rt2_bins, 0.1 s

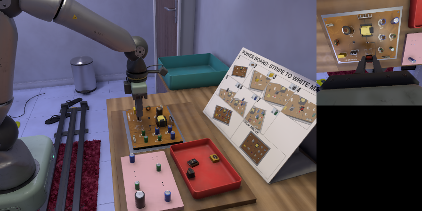R 469 80 101, -1 0 -100, 0 -100 0, 20. Base. Camera 381 -693 561, 17 85 -49, 98 -21 -1

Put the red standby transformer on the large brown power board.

0 128 128 127 128 128 128 212 128 128 128
